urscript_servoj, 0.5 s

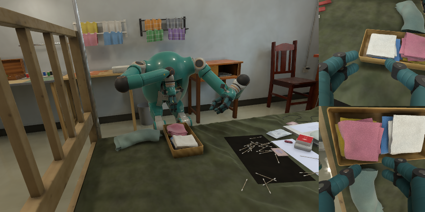R joints 114 53 -67 136 79 -99 110, 401 -67 201, 15 0 -99, 99 -4 15, 32, tips 0 -26 145, 12 24 147, -12 24 147. L joints 68 41 5 101 85 -94 40, 577 133 232, 10 -79 -61, -99 -6 -8, 42, tips 0 30 146, 12 -29 147, -12 -29 147. Torso joints 171. Base. Camera 1448 -365 597, -93 19 -32, 22 97 -6
servoj([1.9846, 0.9247, -1.1655, 2.3768, 1.3737, -1.7227, 1.9116]) # right
rq_move(189) # right
set_thumb([0.000, -0.026, 0.145]) # right
set_index([0.012, 0.024, 0.147]) # right
set_middle([-0.012, 0.024, 0.147]) # right
servoj([1.1881, 0.7214, 0.0849, 1.7590, 1.4899, -1.6339, 0.6942]) # left
rq_move(171) # left
set_thumb([0.000, 0.030, 0.146]) # left
set_index([0.012, -0.029, 0.147]) # left
set_middle([-0.012, -0.029, 0.147]) # left
set_torso([0.171])
set_base([0.000, 0.000, 0.0000])

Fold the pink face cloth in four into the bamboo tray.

servoj([1.9803, 1.0229, -1.1264, 2.4295, 1.3694, -1.7174, 1.8962]) # right
rq_move(85) # right
set_thumb([0.000, -0.054, 0.145]) # right
set_index([0.012, 0.053, 0.147]) # right
set_middle([-0.012, 0.053, 0.147]) # right
servoj([1.1816, 0.7393, 0.1022, 1.7952, 1.4927, -1.6388, 0.7215]) # left
rq_move(78) # left
set_thumb([0.000, 0.054, 0.146]) # left
set_index([0.012, -0.053, 0.147]) # left
set_middle([-0.012, -0.053, 0.147]) # left
set_base([0.000, 0.000, 0.0001])
